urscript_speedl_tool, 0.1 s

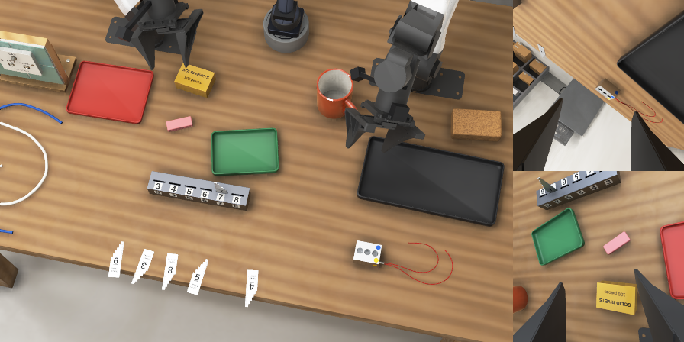R -260 1491 864, 21 83 -52, -94 32 13, 75. L 131 1524 689, -26 67 -70, 92 40 4, 75. Camera 1647, -5 92 39, 100 5 0

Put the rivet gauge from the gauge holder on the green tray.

speedl(in_tool([0.000, 0.000, 0.000, 0.00, 0.00, 0.00]), a=5) # right
rq_move(0) # right
speedl(in_tool([0.062, -0.192, 0.042, -0.10, -0.02, 0.28]), a=5) # left
rq_move(0) # left
